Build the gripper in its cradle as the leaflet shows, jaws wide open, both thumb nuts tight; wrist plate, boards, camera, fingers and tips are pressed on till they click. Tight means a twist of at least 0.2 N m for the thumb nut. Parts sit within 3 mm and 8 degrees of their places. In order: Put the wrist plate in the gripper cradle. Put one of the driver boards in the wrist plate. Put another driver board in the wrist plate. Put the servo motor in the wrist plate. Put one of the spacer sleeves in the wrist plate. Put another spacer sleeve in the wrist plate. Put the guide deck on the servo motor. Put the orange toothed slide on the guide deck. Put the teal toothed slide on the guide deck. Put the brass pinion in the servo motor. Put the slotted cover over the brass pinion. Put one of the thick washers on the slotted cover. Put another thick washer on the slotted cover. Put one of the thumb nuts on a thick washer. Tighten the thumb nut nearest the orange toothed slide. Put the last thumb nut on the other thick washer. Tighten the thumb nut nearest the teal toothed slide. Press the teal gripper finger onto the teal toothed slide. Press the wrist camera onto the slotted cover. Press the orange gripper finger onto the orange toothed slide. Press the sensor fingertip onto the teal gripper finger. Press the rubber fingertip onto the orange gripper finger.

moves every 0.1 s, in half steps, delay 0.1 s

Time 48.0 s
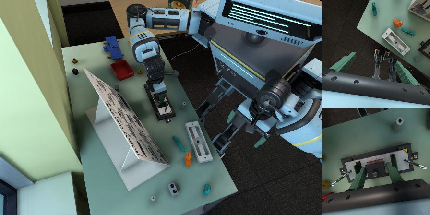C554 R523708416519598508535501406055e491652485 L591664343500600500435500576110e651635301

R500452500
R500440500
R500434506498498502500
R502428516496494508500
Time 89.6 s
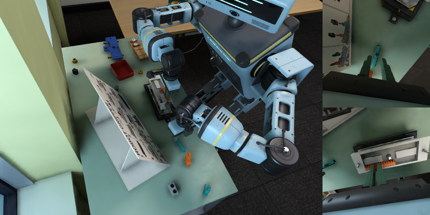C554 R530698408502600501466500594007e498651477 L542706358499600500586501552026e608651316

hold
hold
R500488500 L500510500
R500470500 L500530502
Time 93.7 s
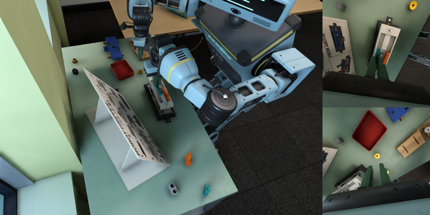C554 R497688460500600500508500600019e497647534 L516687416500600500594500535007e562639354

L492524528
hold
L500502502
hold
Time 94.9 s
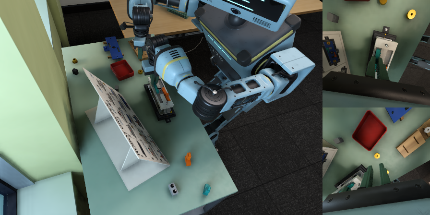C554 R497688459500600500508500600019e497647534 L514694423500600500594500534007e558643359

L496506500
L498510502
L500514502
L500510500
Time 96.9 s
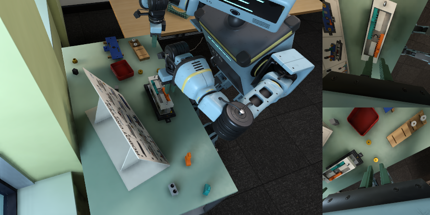C554 R512676468500600500495500600019e499642540 L535685399499600500591501541019e577640334

L576498418500494498500
L576502418500494498500
L576504420500492498500
L576508420500492498500
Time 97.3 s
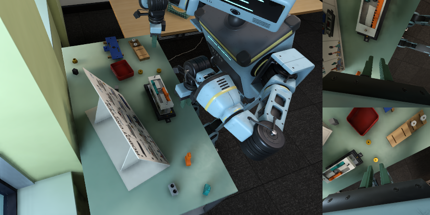C554 R512676468500600500495500600019e499642540 L549685384499600500589501545019e593640323

L566510430500494498500
L548514448500496498500
L528514470
L512508486498498500500
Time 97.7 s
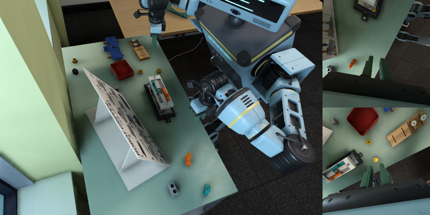C554 R513676467500600500495500600019e499642540 L562688370500600501587500549019e616644314

hold
hold
hold
B500500504
B500500516
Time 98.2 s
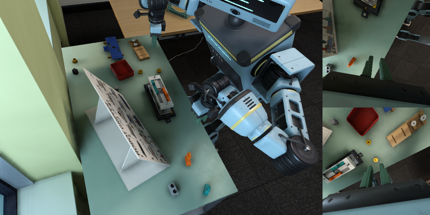C554 R512676467500600500495500600019e499642540 L563689369500600500587500550019e617644314

B500500533
L500500500 B499500549
B499500560
B500500565
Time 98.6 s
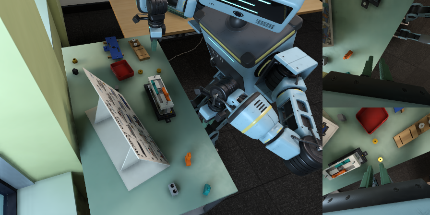C554 R512676455500600500484500599019e489642523 L573689363500600500581500559019e636644315

B500500566
B499500561
B499500551
B500500537
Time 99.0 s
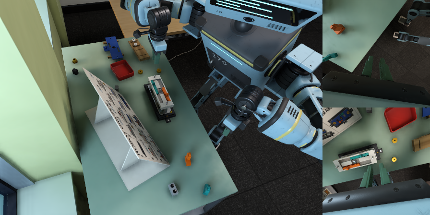C554 R515676437500600500468500595019e482642503 L591689356500600500570500572019e658644319

B500500520
hold
hold
hold
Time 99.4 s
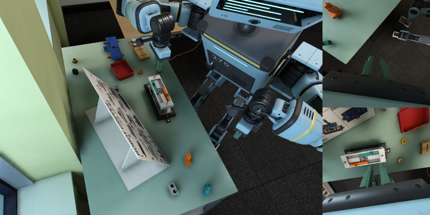C554 R517676429500600500461500592019e479642493 L598689355500600500564500577019e668644322

hold
hold
R480496508500508500517
R458494516500516500500
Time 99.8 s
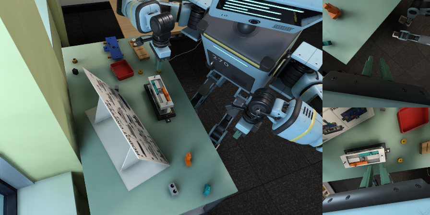C554 R517676429500600500461500592019e479642493 L598689355500600500564500577019e668644322

R434502526500524500500
R416512532500532500500
R406516536500536500500
R404520536500536500500
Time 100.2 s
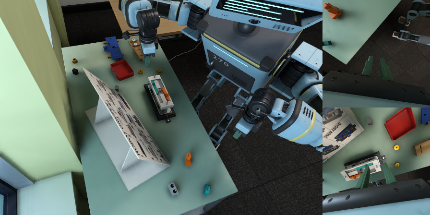C554 R502677436500600500481500598036e480644504 L598688355500600500564500577019e668644322

R404522536500536500500
R406524536500536500500e514504550
R406526536500536502500e516502546
R406526536500536502500
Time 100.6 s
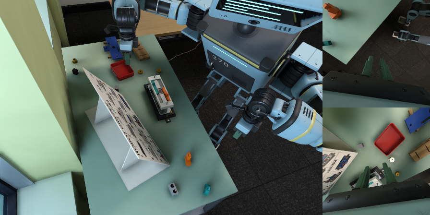C554 R479682445501600500511500599036e484646519 L598689355500600500564500577019e668644322

R404528536500536500500
R406530536500536500500
R406528536500536502500
R406528534500534502500
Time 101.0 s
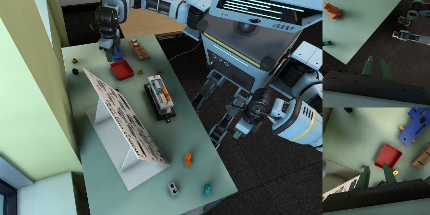C554 R461688452501600500535500594036e486647523 L598689355500600500564500577019e668644322

R406528534500534502500
R406530534500536502500
R408530534500536500500
R408532532500534500500
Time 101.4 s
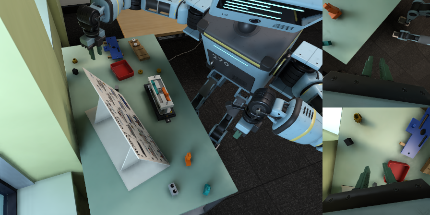C554 R441694461501600500558499581036e486649522 L598688355500600500564500577019e668644322

R406532532500534502500e486502464
R408532532500534502500
R414532530500534502500
R420532526500530502500
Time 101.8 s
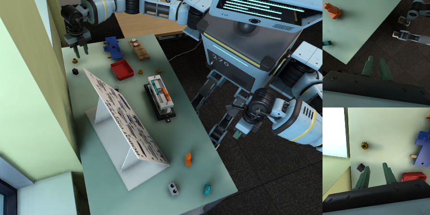C554 R421701469501600500577499564036e483650515 L598688355500600500564500577019e668644322

R434530520500524502500
R452526514500518502500
R474516506500510502500
hold
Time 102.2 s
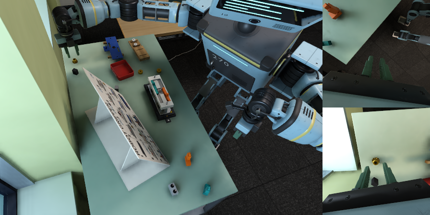C554 R408708474501600500587499549036e480652501 L598689355500600500564500577019e668644322

hold
hold
R500522500
R502540500502500500500
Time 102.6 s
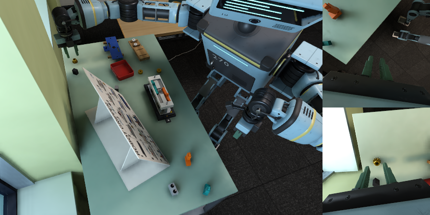C554 R408708474500600500587500549036e480652501 L598688355500600500564500577019e668644322

R504542500
R502530500
R500516500
hold
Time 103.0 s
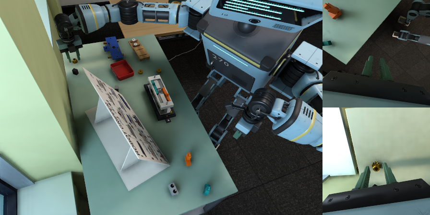C554 R409716474501600501587499549036e480656500 L598688355500600500564500577019e668644322

hold
R500500500500500500473
hold
hold
hold
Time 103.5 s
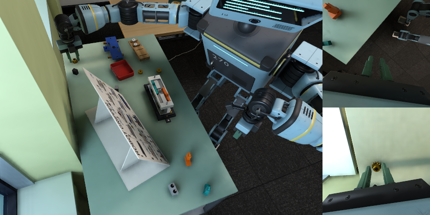C554 R409716474501600501587499549018e480656500 L598688355500600500564500577019e668644322

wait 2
R500498500
R500486500
R500470500
R500452500
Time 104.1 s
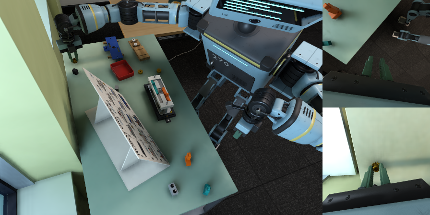C554 R409715474501600501587499549017e480655500 L598689355500600500564500577019e668644322

R502440502
R502444502
R500458500
R500478498
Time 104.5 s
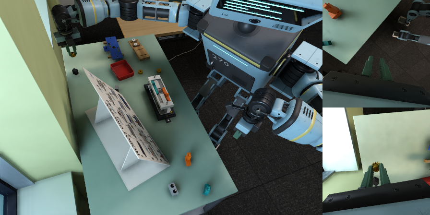C554 R409704474500600501587499549017e480651502 L598688355500600500564500577019e668644322

R500492500
hold
hold
hold
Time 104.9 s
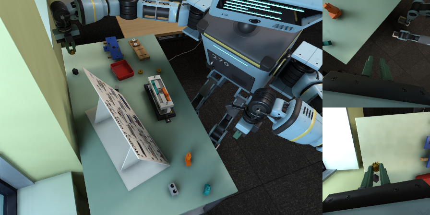C554 R409701474501600501587499549017e480650501 L598689355500600500564500577019e668644322

hold
R500502500
hold
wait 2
R520492492500492500500
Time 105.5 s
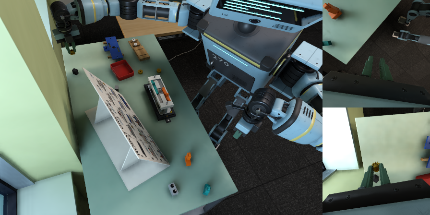C554 R409701474501600501587499549017e480650501 L598688355500600500564500577019e668644322

R544486480500482500500
R568480468500470500500
R584478460500462500500
R594478454500452498500
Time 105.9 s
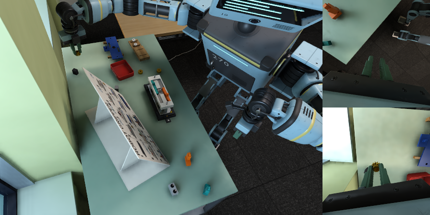C554 R419698469500600501578500563017e482650510 L598688355500600500564500577019e668644322

R598480452500444498500
R598482450500438498500
R598484450500434498500e506492518
R598486448500428496500e502490506
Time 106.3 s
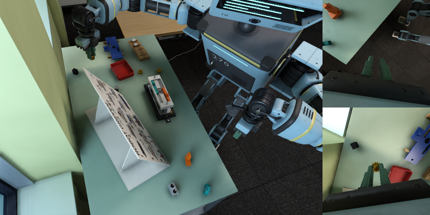C554 R442694457499600501539499592017e485649519 L598689355500600500564500577019e668644322

R598488448500424498500
R598488446500422498500
R598490448500422498500
R598490450500424498500
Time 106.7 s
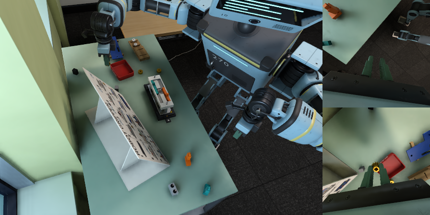C554 R463691445500600501483499599017e484648517 L598688355500600500564500577019e668644322

R598492450500424498500
R598492450500426498500
R598492450502430498500e486496450
R600492452502434500500e488490440
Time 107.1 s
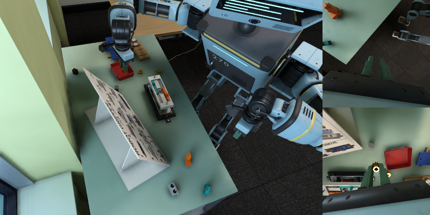C554 R484690434500600501434499575017e481648509 L598689355500600500564500577019e668644322

R600490452500438500500
R600492454498444498500
R600500456500450498500
R600500456500454498500
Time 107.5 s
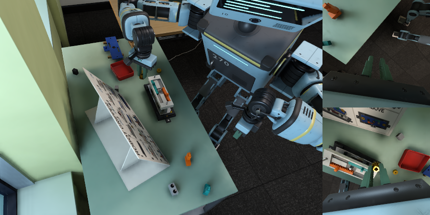C554 R506688424500600501409499541017e479648493 L598689355500600500564500577019e668644322

R596506458500460498500e502500414
R574518468500472498500e504504434
R546526480500482500500e504510458
R522518490e504506478
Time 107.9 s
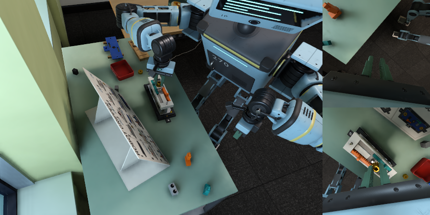C554 R522691416500600502402500519017e480649478 L598688354500600500564500577019e668644322

R508508498
hold
hold
R498500500
hold
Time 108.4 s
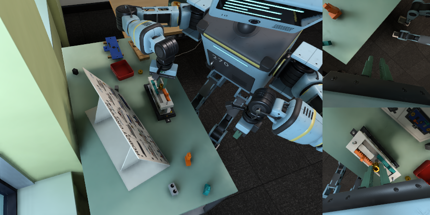C554 R523692416500600501402500518017e480649478 L598689355500600500564500577019e668644322

hold
R498500498
hold
hold
hold
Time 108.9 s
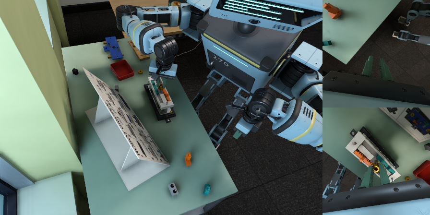C554 R522692416500600501402500518017e480650478 L598689355500600500564500577019e668644322

R500506500
R500514498
R500516498
R500512500
R500512500
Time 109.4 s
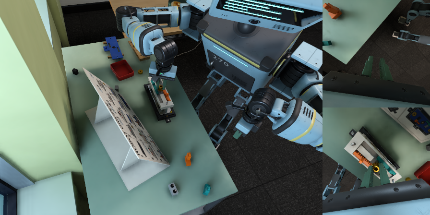C554 R522695416500600502402500518017e480651478 L598689355500600500564500577019e668644322

R500514500
R500516500
R500516500
R500510500
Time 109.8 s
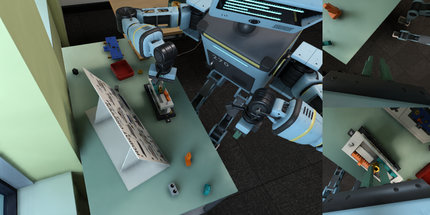C554 R522698416500600501402500518017e480652478 L598688355500600500564500577019e668644322

hold
hold
R500502500500500500515
R500502500500500500512
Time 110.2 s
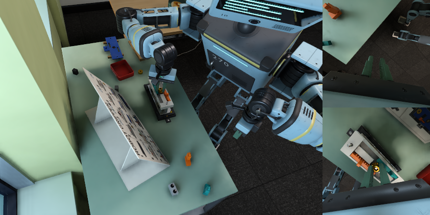C554 R522699416500600501402500518018e480653478 L598688355500600500564500577019e668644322

hold
hold
R500494500
R500478500
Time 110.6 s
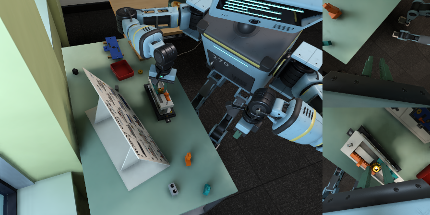C554 R522699416500600501402500518029e480653478 L598689355500600500564500577019e668644322

R496468506500502500540
R490470514500508500540
R478476530500518500540
R466476548500530500540
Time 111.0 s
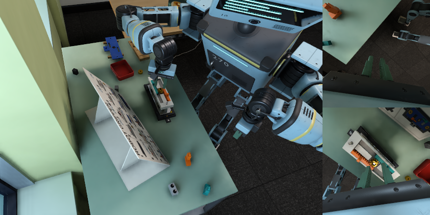C554 R521693418500600501402500522029e480651480 L598689355500600500564500577019e668644322

R456480560500542500540
R450486568500550500540e502484596
R446492572500558500540
R444498574500564500540
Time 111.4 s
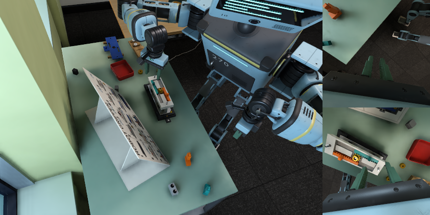C554 R510689433500600501418500558065e480647502 L598688355500600500564500577019e668644322

R442508574500568500540
R438514574500570500531
R438518574500572500500
R438520574500574500500
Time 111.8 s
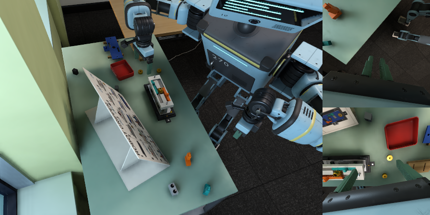C554 R497691450500600500459500591110e487648525 L598689355500600500564500577019e668644322

R440524572502574500500
R440528570502574500500
R438530570500574502500
R436528572500572502500
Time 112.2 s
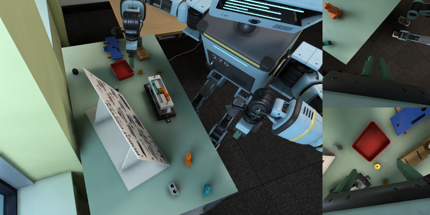C554 R486696464501600501507499600110e494647537 L598689355500600500564500577019e668644322

R436528574500572500500
R434528574500574500500e536494542
R432526576500572500500e532500534
R432522576500568500500
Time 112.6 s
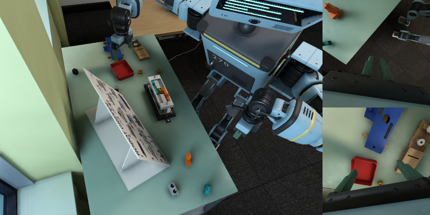C554 R470703482501600500564499577110e505646550 L598689355500600500564500577019e668644322

R434520576500566500500
R436516576500560502500
R444512566500548502500
R458510548500532500500
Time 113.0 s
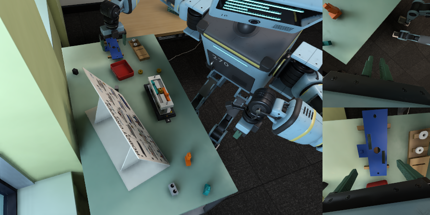C554 R458706497500600500589500545110e508645553 L598688355500600500564500577019e668644322

R476508528500518500500
hold
R498500502
hold
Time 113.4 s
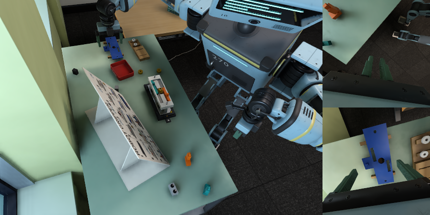C554 R454708502500600500594500535110e509644554 L598688355500600500564500577019e668644322

hold
hold
hold
R502500500
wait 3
R504520500
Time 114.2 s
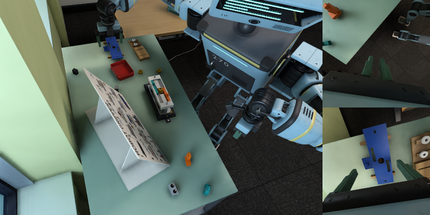C554 R454708502500600500594500535110e509644554 L598688355500600500564500577019e668644322

R506538500502502498500
R504538500
R500528500500500500500
R500516500
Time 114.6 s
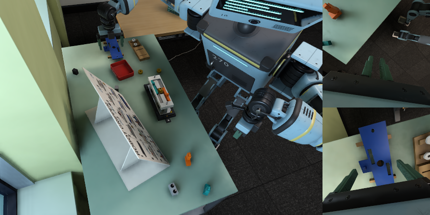C554 R455713502501600501594499534110e509644553 L598688355500600500564500577019e668644322

hold
hold
R500500500500500500468
hold
hold
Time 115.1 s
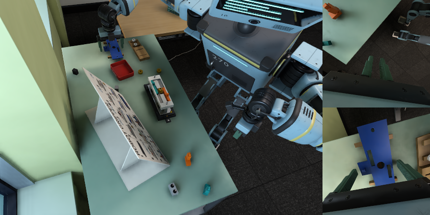C554 R455715502501600501594499534109e509644553 L598688355500600500564500577019e668644322

hold
hold
hold
R500496500
R500486500e504504504
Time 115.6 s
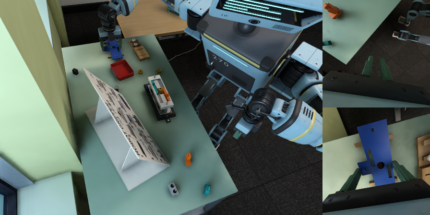C554 R455715502501600501594499534087e509644553 L598689355500600500564500577019e668644322

R500470500e504506504
R500452500
R500440500
R500444500
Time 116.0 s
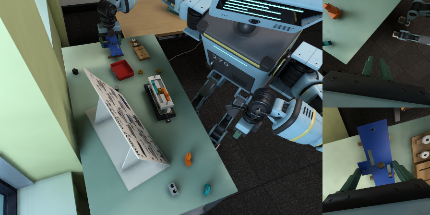C554 R455706502501600501594499534087e510644554 L598688355500600500564500577019e668644322

R500458500
R500476500
hold
hold
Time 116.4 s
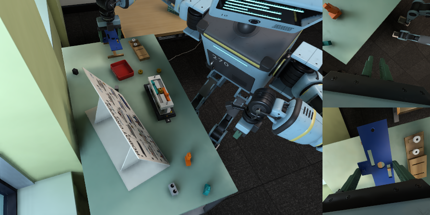C554 R455700502501600501594499534087e510644554 L598689355500600500564500577019e668644322

hold
R516496486500488500500
R536490472500476500500
R556484454500458500500
R570482440500444500500
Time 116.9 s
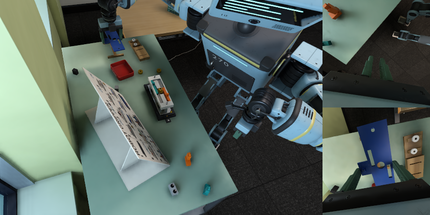C554 R460699498501600501589499545087e510644555 L598688355500600500564500577019e668644322

R574482434500434500500e490510494
R574482434500428500500
R570480438500426500500
R566482440500426498500
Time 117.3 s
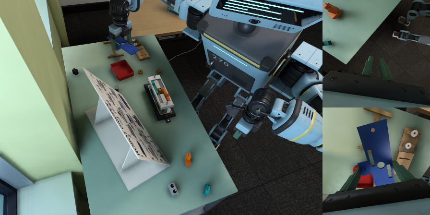C554 R475695484500600501555499583087e507645552 L598688355500600500564500577019e668644322

R560482442500426498500
R558482444500426500500
R558484446500426500500
R558484446500428500500
